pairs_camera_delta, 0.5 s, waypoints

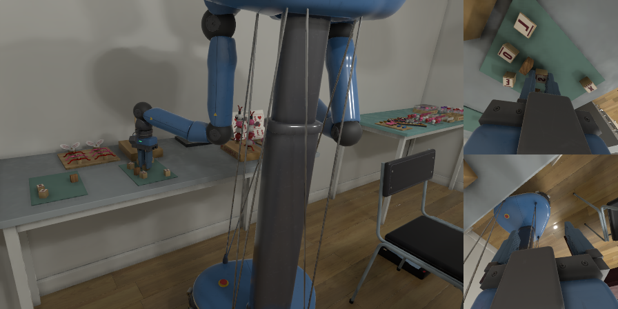R 319 -30 1379, -6 94 34, 97 -2 22, 94. L -359 41 1253, -5 94 33, 92 18 -35, 23. Base. Camera 512, 6 -94 -34

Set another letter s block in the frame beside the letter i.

R: position x=+0 y=+0 z=+0 | L: position x=+6 y=-38 z=-3 rotation rx=+0.6 ry=-3.0 rz=-0.4 grip=-6 | base forward=+0 left=+0 turn_left=+0.0
